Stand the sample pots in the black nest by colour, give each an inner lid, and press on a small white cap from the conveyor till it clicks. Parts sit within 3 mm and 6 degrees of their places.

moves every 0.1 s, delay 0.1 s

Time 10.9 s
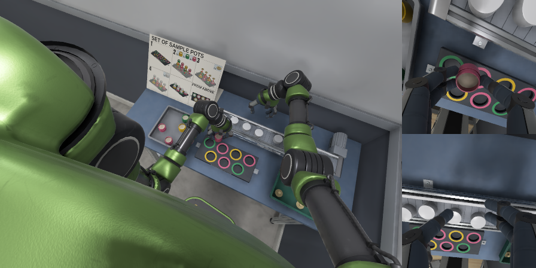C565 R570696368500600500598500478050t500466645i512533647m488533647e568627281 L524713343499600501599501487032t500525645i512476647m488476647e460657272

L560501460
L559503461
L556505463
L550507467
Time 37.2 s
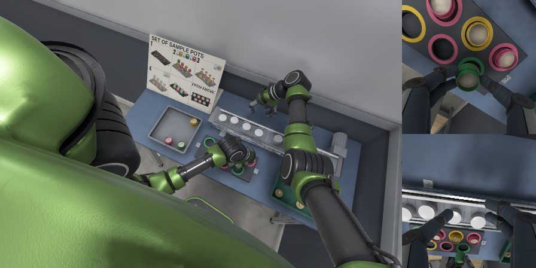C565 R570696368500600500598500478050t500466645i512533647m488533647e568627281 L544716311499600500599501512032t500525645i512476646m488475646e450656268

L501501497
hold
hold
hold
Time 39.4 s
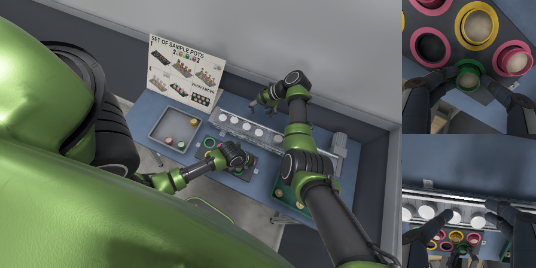C565 R570696368500600500598500478050t500466645i512533647m488533647e568627281 L545726310500600500599500512032t500525645i512476646m488475646e451656269

L500499499t500501500i500498500m500498500
L500497499t500503500i500497500m500497500
L500490499t500504499i500496499m500496499
L498481500t500508500i500492500m500492500
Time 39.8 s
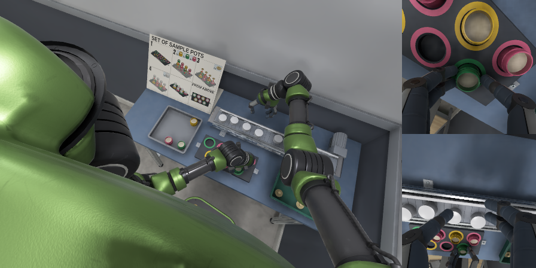C565 R570696368500600500598500478050t500466645i512533647m488533647e568627281 L544725310500600500599500512037t500527645i512474647m488473646e451656269

L491474509t500508500i500492500
L481471520500501500500
L470475534
L461481544500502500500
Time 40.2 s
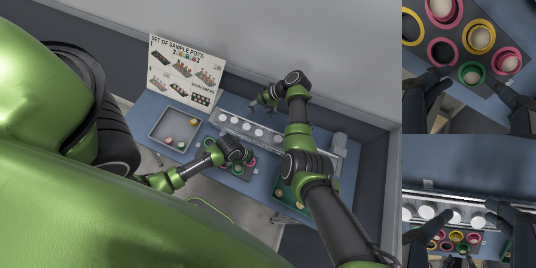C565 R570696368500600500598500478050t500466645i512533647m488533647e568627281 L541717314500600500599500512052t500535645i512466646m488466646e450656267

L456489551
L455493552501502500500
L454497553501502501500
L454498553501502501500
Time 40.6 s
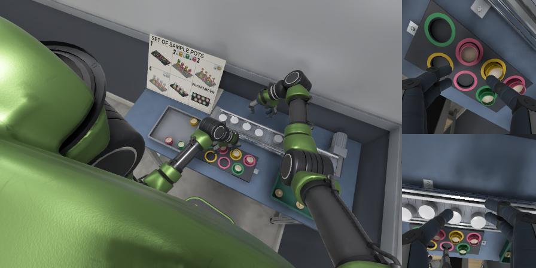C565 R570696368500600500598500478050t500466645i512533647m488533647e568627281 L526713331501600500600499510053t500536645i512465646m488466646e451656264

L454500553500502501500
L454501553500502501500
L454502553500502501500
L454503553501502501500
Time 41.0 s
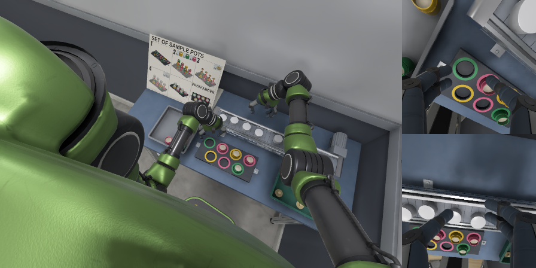C565 R570696368500600500598500478050t500466645i512533647m488533647e568627281 L510713349501600499600499507053t500536645i512465646m488466646e458656267

L454505553501502501500
L456508551501502501500
L463511542
L473512530500501501500
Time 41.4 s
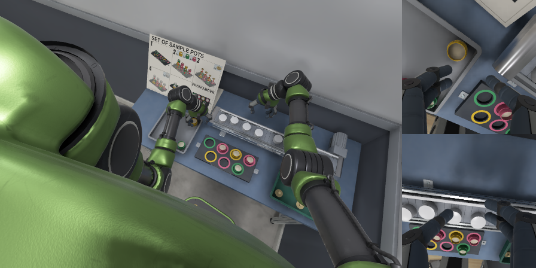C565 R570696368500600500598500478050t500466645i512533647m488533647e568627281 L495716367501600500600499505053t500536645i512465646m488466646e462657279

L485509516
hold
hold
hold
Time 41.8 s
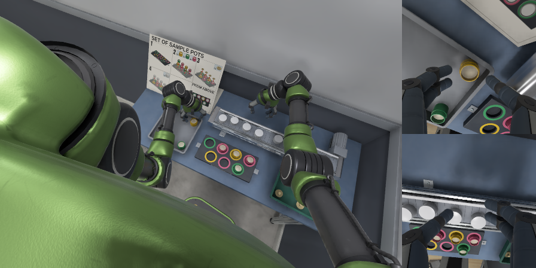C565 R570696368500600500598500478050t500466645i512533647m488533647e568627280 L490719373500600499600500504053t500536645i512465646m488466646e462656286

hold
L500499499
L499502499t500499500i500501500m500501500
L498507499t500496500i500503500m500503500
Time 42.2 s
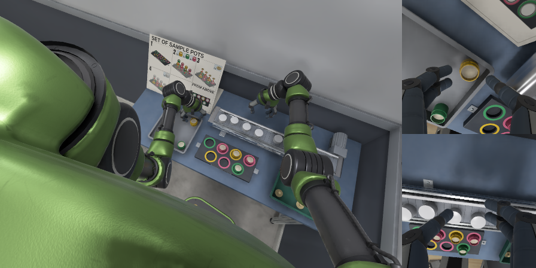C565 R570696368500600500598500478050t500466645i512533647m488533647e568627281 L489719373500600500600500504053t500536645i512465646m488466646e462656287

L498512498t500497500
L498514498501501500500t500497500
L497512498t500492499i500507499m500507499
L494507499t500499500i500501500m500501500
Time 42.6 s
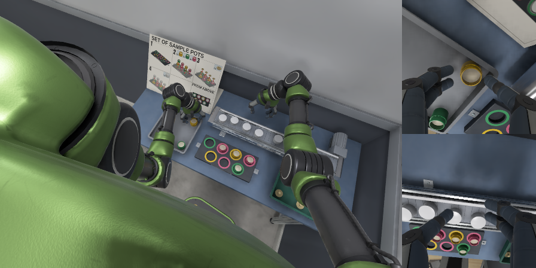C565 R570696368500600500598500478050t500466645i512533647m488533647e568627281 L489723373500600500600500504047t500533645i512468646m488468646e462656287

L493502499t500494499i500505499m500505499
Lt500502501i500499501m500499501
L499499498
L503501498
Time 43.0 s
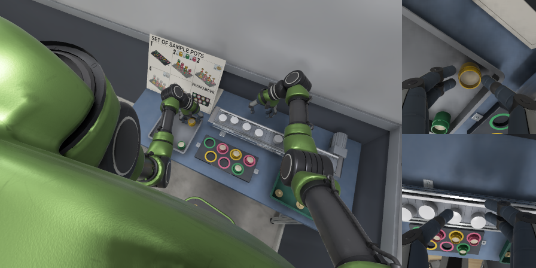C565 R570696368500600500598500478050t500466645i512533647m488533647e568627281 L487724373500600500600500504040t500529645i512471646m488471646e462656287

L504503498m500499500
L503505499
L501505499
hold
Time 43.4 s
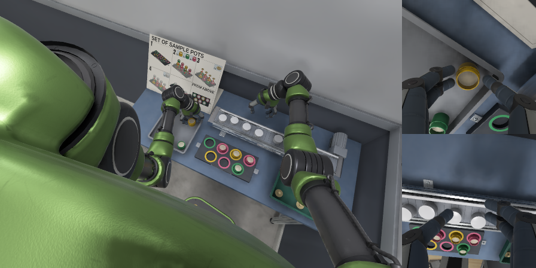C565 R570696368500600500598500478050t500466645i512533647m488533647e568627281 L488726373500600500600500504043t500531646i512470647m488470647e462656287

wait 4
L501499499
hold
hold
Lt500495500i500506500m500505500
L499499498
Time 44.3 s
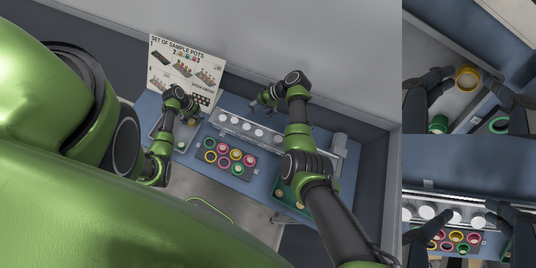C565 R570696368500600500598500478050t500466645i512533647m488533647e568627281 L488726373500600500600500504043t500531646i512470647m488470647e462656287

Lt500495500i500506500m500505500
Lt500495500i500506500m500505500
L500499499t500499500i500501500m500501500
Lt500494498i500504498m500504499
Lt500489496i500508497m500507497
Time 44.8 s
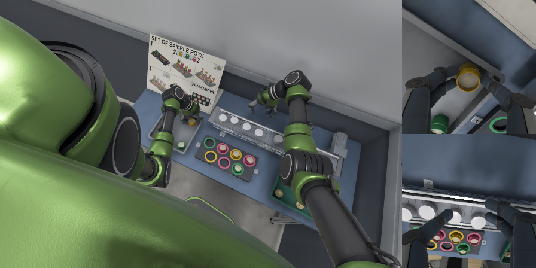C565 R570696368500600500598500478050t500466645i512533647m488533647e568627281 L487726373500600500600500504034t500526646i512475647m488474647e462656287

L500498499t500486495i500511496m500510497
L500493499i500511497m500510497
L500486499m500511497
L500477498
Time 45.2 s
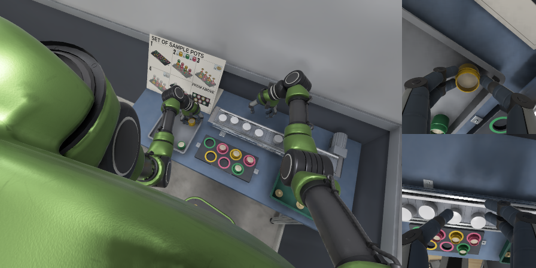C565 R570696368500600500598500478050t500466645i512533647m488533647e568627280 L487726373500600500600500504032t500524645i512476646m488475646e462656287

L502471496
L506474487
L513482475
L520490459
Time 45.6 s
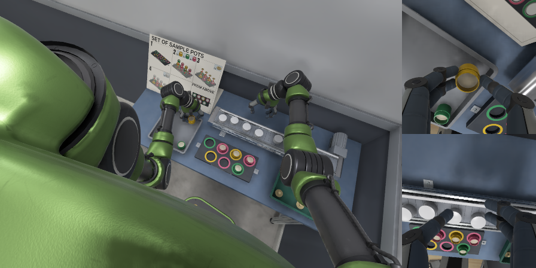C565 R570696368500600500598500478050t500466645i512533647m488533647e568627280 L488718372500600501600500504032t500524645i512476646m488475646e462656285

L527495446
L530498438
L532501436
L532502436
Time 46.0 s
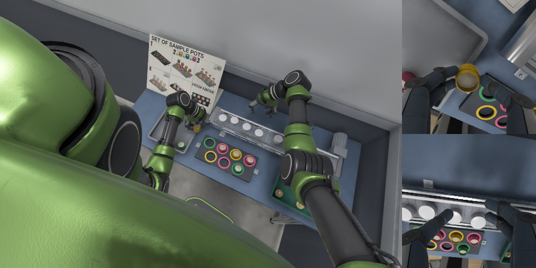C565 R570696368500600500598500478050t500466645i512533647m488533647e568627280 L496715356499600501600500504032t500524645i512476646m488475646e460657271

L531503437
L528503443
L524503450
L518502463
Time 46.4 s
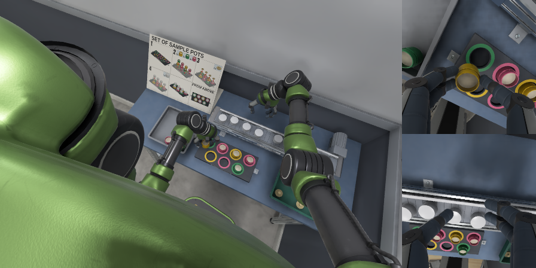C565 R570696368500600500598500478050t500466645i512533647m488533647e568627281 L507716336499600501600501504032t500524645i512476646m488475646e452655257

L512501474
L507500486
L503500494
hold
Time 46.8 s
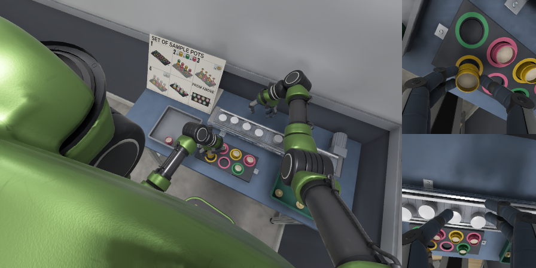C565 R570696368500600500598500478050t500466645i512533647m488533647e568627281 L512717326499600501600500504032t500524645i512476646m488475646e447653253

hold
hold
L500509499
L500518499
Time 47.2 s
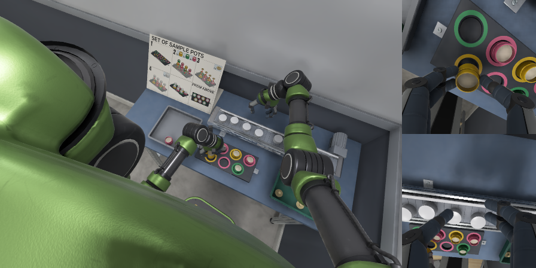C565 R570696368500600500598500478050t500466645i512533647m488533647e568627281 L512717325500600500600500504032t500524645i512476646m488475646e447653253

L500521499
L500518499
L500513499
L500510499
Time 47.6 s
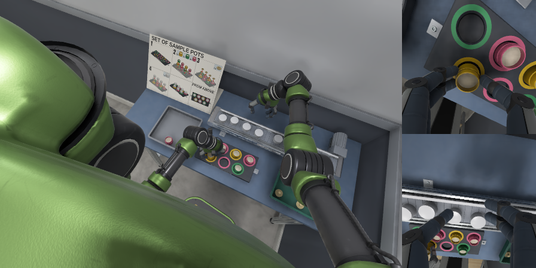C565 R570696368500600500598500478050t500466645i512533647m488533647e568627281 L512724325500600500600500504032t500524645i512476646m488475646e447654254

hold
hold
L500500498
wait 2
L500500499
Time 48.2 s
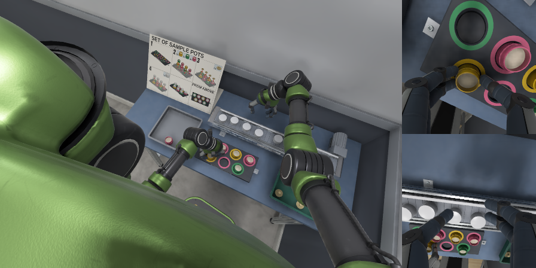C565 R570696368500600500598500478050t500466645i512533647m488533647e568627281 L512726325500600500600500504032t500524645i512476646m488475646e447654254

Lt500492498i500508498m500508498
L500499499t500497499i500503499m500503499
Lt500501500i500499500m500499500
L500498499t500502500i500498500m500498500
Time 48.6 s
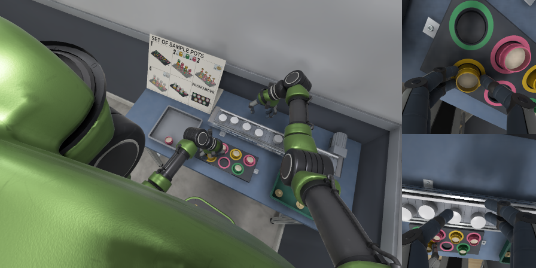C565 R570696368500600500598500478050t500466645i512533647m488533647e568627281 L512726325500600500600500504033t500525645i512475646m488474646e447654254

L500496499t500503500i500497500m500497500
L500489499t500504500i500496500m500496500
L497482500t500509500i500491500m500491500
L486478504m500493500
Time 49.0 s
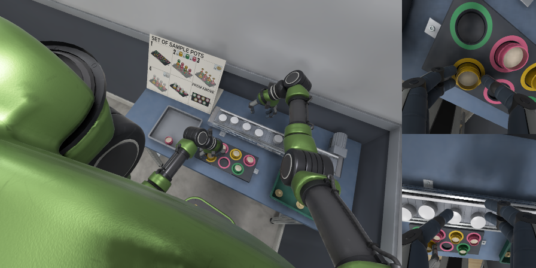C565 R570696368500600500598500478050t500466645i512533647m488533647e568627281 L512724325500600500600500504040t500529645i512472647m488471646e447654254

L472479510
L456483516500499500500
L445487520i500499500
L439491522
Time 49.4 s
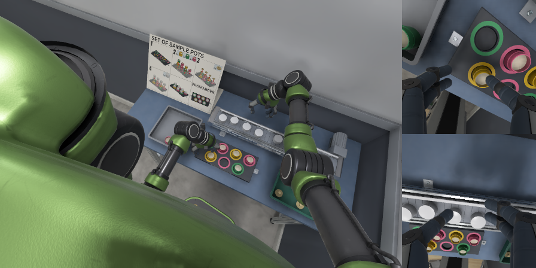C565 R570696368500600500598500478050t500466645i512533647m488533647e568627281 L502717329500600500600500504053t500536645i512465647m488465646e449653250

L436493523
L435495524
L434497525
L435500524
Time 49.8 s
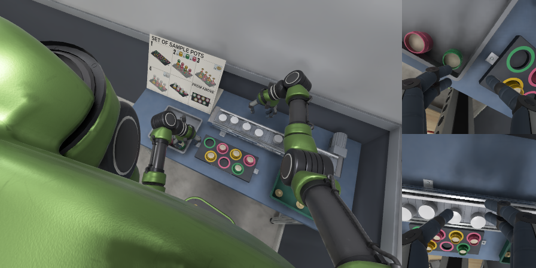C565 R570696368500600500598500478050t500466645i512533647m488533647e568627281 L481715337501600500600499504053t500536645i512465647m488465646e459654249

L438503523
L451507518
L467510512
L483509505
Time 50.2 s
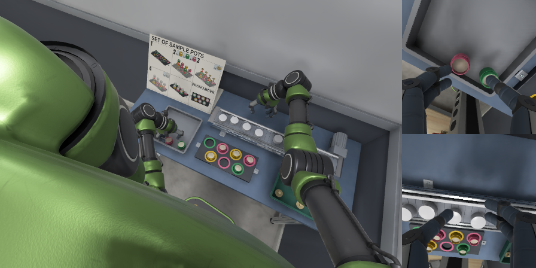C565 R570696368500600500598500478050t500466645i512533647m488533647e568627281 L461717345501600500600499504053t500536645i512465647m488465646e464656259

hold
hold
L500499499
hold
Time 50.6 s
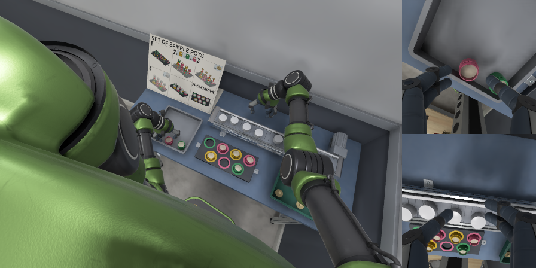C565 R570696368500600500598500478050t500466645i512533647m488533647e568627281 L458718346500600500600500504053t500536645i512465647m488465646e464656261

Lt500500501
hold
Lt500496500i500504500m500504500
L501501499t500495500i500505500m500505500
L503502499
L504504499t500496500
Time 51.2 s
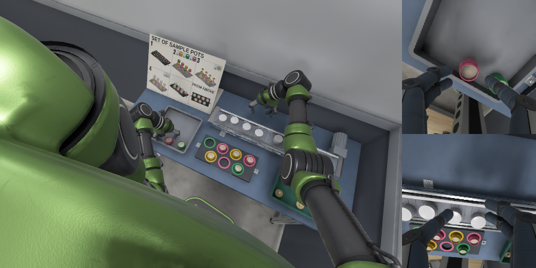C565 R570696368500600500598500478050t500466645i512533647m488533647e568627281 L458719346500600500600500504049t500533645i512467647m488467646e464656261

L504504499t500499500
L502508499
L502510499
L507509499
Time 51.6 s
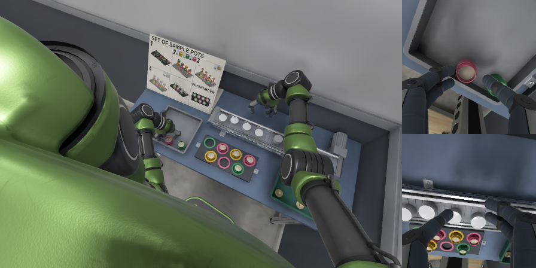C565 R570696368500600500598500478050t500466645i512533647m488533647e568627281 L460720346500600500600500504044t500531645i512470647m488470646e464656261

L513504500
L516501499
L515500499
L508503499
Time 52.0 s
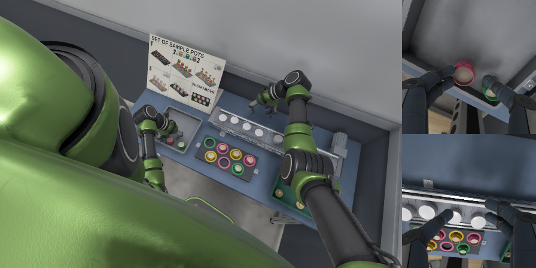C565 R570696368500600500598500478050t500466645i512533647m488533647e568627281 L463723346500600500600500504044t500531645i512470647m488470646e463656261

L501506499
L497509499
L497509499
hold
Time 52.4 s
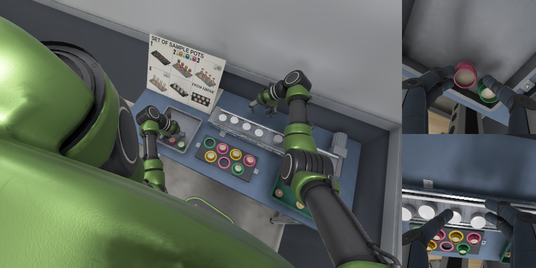C565 R570696368500600500598500478050t500466645i512533647m488533647e568627281 L464725346500600500600500504044t500531645i512470647m488470646e463656261

hold
hold
hold
L499499499t500495500i500505500m500505500
L497499499
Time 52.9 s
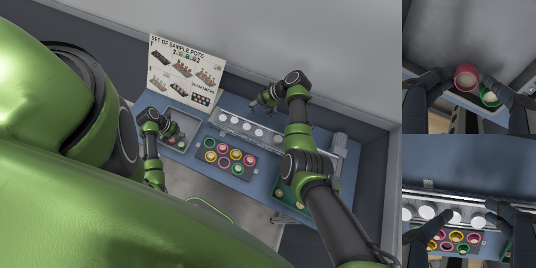C565 R570696368500600500598500478050t500466645i512533647m488533647e568627281 L464726346500600500600500504044t500531645i512470647m488470646e463656261

Lt500495500i500505500
Lt500495500i500505500m500504500
Lt500500501i500505500m500505500
Lt500498500i500502500m500501500
Lt500492498i500505499m500504499
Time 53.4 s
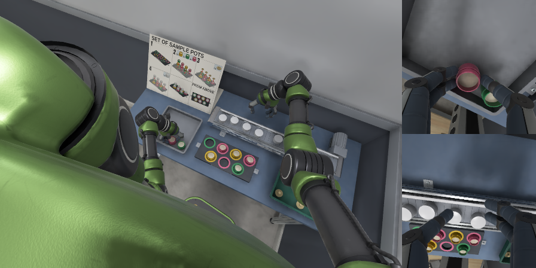C565 R570696368500600500598500478050t500466645i512533647m488533647e568627281 L463726346500600500600500504034t500527646i512475647m488475647e463656262

L500499499t500486495i500507497m500507497
L500494499t500486495i500509497m500509497
L500487499t500486495i500511496m500511497
L500478498t500488496i500512497
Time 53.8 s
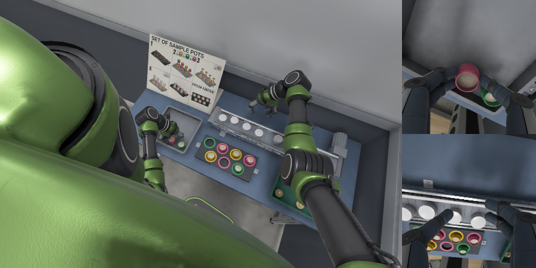C565 R570696368500600500598500478050t500466645i512533647m488533647e568627281 L463725346500600500600500504032t500524645i512475647m488474646e463656262

L502472497
L515472492
L530477485
L547484478
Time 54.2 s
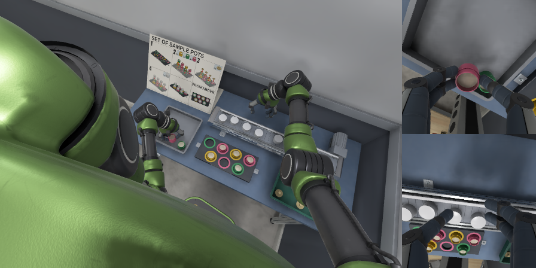C565 R570696368500600500598500478050t500466645i512533647m488533647e569627281 L466717345500600500600500504032t500524645i512475646m488475646e463656260

L557489473
L563493470
L564496469
L563498470
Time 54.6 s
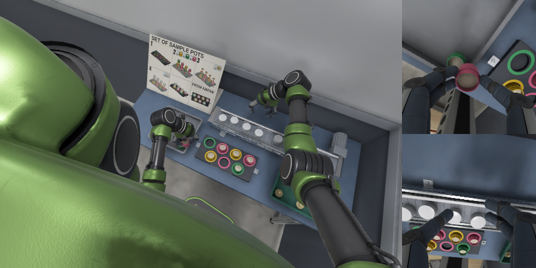C565 R570696368500600500598500478050t500466645i512533647m488533647e568627281 L485713337499600500600501504032t500524645i512475646m488475646e459654251

L562499471
L562499471
L562500471
L563503471
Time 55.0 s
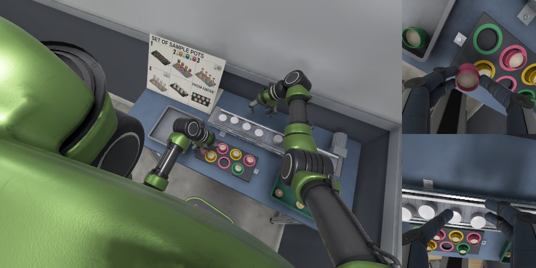C565 R570696368500600500598500478050t500466645i512533647m488533647e568627281 L506713327499600500600501504032t500524645i512475646m488475646e449653250

L561506472
L550510477
L535512483
L519510490
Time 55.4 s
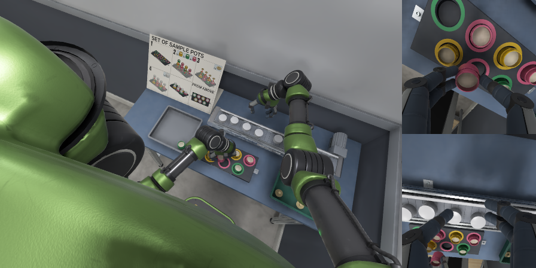C565 R570696368500600500598500478050t500466645i512533647m488533647e568627281 L525715319499600501600501504032t500524645i512475646m488475646e445654258

hold
hold
hold
hold
hold
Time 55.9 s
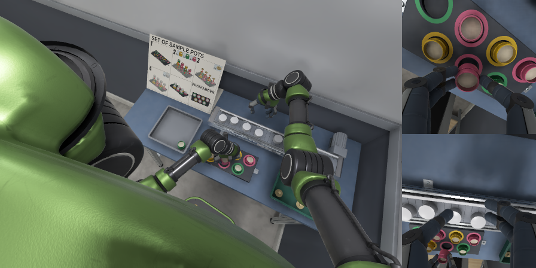C565 R570696368500600500598500478050t500466645i512533647m488533647e568627281 L529717317500600500600500504032t500524645i512475646m488475646e445655260

hold
L500500500
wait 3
L500508498
L500516498
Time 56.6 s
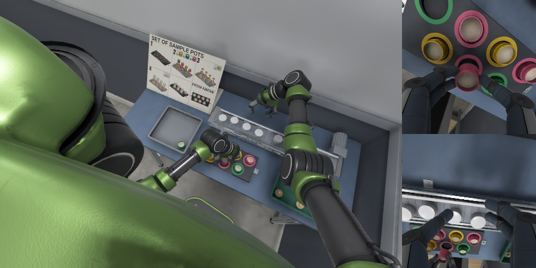C565 R570696368500600500598500478050t500466645i512533647m488533647e568627281 L528717318500600500600500504032t500524645i512475646m488475646e445655260

L500520498
L500518498
L500514499
L500510499
